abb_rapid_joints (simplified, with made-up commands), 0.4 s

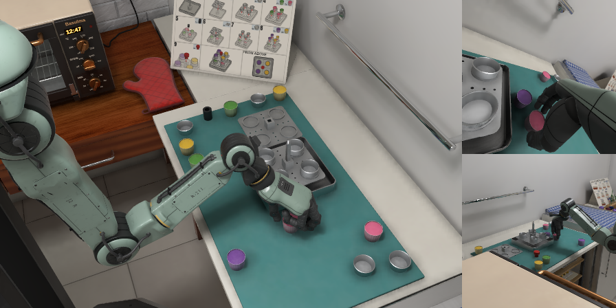R joints -15 5 115 -23 -90 33, 574 69 847, 0 0 -100, 91 -41 0, 51, tips 19 21 149, 31 91 150, 8 91 150, -13 48 80. Torso joints 623. Camera 385 -657 1866, 5 69 -72, 99 -13 -6
MoveAbsJ [-15.3,5.2,115.3,-22.7,-90.4,33.1], v10, fine, tool0;
g_MoveTo 51.2;
Set_thumb [19.3,20.8,148.5];
Set_index [31.2,91.1,149.7];
Set_middle [7.7,91.0,149.8];
Set_ring [-13.4,48.3,79.6];
Set_torso [623.2];

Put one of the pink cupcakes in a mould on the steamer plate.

MoveAbsJ [-15.3,5.1,115.2,-22.7,-90.0,33.3], v10, fine, tool0;
g_MoveTo 40.9;
Set_thumb [19.3,27.4,148.5];
Set_index [30.6,84.6,149.6];
Set_middle [7.7,84.4,149.8];
Set_ring [-13.4,48.0,78.9];
